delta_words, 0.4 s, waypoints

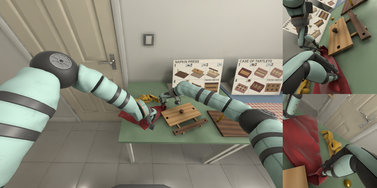R 149 501 454, 0 100 0, -83 0 56, 0, tips 12 31 106, 20 39 105, 6 41 107. L 59 496 318, 0 100 0, -65 0 -76, 0, tips 13 -33 105, 21 -43 105, 5 -43 105. Base. Head 0 34. Camera 572, 0 67 74, 100 0 0

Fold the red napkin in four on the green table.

R left 31 up 85 near 46 ccw 6t501513496i498495498m499494497 L left 88 up 81 away 25 cw 14 open 1t500490496i498505498m500504498 B500500500 E500499
